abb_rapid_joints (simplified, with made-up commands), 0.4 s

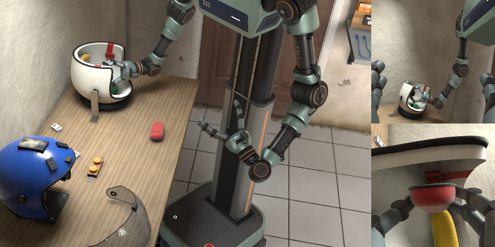R joints -24 21 41 21 73 19, 276 -494 175, 98 -19 8, -10 -10 99, 46, tips 0 -31 144, 12 34 146, -12 29 146. L joints -17 16 73 130 -111 -13, 252 156 345, -3 -88 47, -97 14 21, 126, tips 0 75 145, 12 -74 147, -12 -74 147. Torso joints 945. Base. Camera 1266 989 1321, -56 -55 -62, -73 68 7
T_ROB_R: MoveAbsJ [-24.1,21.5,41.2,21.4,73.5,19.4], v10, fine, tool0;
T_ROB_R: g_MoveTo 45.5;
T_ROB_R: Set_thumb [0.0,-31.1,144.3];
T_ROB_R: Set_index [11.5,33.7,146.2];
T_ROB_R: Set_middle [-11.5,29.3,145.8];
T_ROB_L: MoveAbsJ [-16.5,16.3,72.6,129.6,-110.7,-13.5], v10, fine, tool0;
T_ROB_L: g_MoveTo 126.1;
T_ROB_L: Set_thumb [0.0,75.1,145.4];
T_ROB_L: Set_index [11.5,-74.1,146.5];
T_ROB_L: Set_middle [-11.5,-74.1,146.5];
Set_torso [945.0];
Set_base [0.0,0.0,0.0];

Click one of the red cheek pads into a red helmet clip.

T_ROB_R: MoveAbsJ [-24.4,21.1,44.8,22.4,70.4,18.3], v40, fine, tool0;
T_ROB_R: g_MoveTo 30.6;
T_ROB_R: Set_thumb [0.0,-2.1,134.3];
T_ROB_R: Set_index [11.5,6.3,138.9];
T_ROB_R: Set_middle [-11.5,9.3,140.6];
Set_base [0.1,0.0,0.0];
